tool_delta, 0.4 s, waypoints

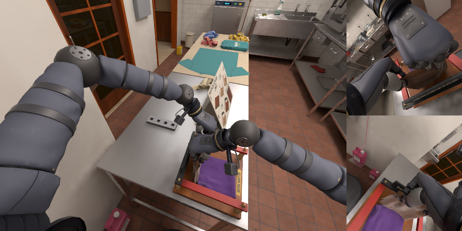R 88 496 257, 0 100 0, -94 0 35, 0, tips 14 35 125, 17 49 125, 6 45 63, -10 43 56, -22 42 51. L 129 495 357, 0 100 0, -94 0 35, 0, tips 14 -38 125, 17 -52 126, 7 -45 63, -10 -43 56, -22 -42 50. Base. Head 14 45. Camera 696, 0 71 71, 100 0 0

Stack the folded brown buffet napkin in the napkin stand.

R501404607473500500501t503525490i504478490m500500500r500500499l500500500 L501403607474501500500t504476491i504521491m500500500r500500500l501501501 B500500500
